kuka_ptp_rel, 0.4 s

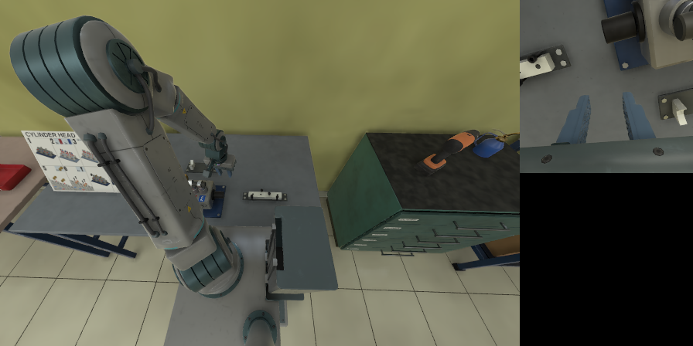R joints 55 19 -33 136 23 24 -7, 86 -357 153, -2 -10 -100, 98 -18 0, 34. Torso joints 604. Base. Head -89 54. Camera -74 77 766, 1 -58 -81, -100 -2 0

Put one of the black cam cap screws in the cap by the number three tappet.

PTP_REL {A1 20.46, A2 5.07, A3 8.19, A4 2.92, A5 8.55, A6 -4.92, A7 -18.17}
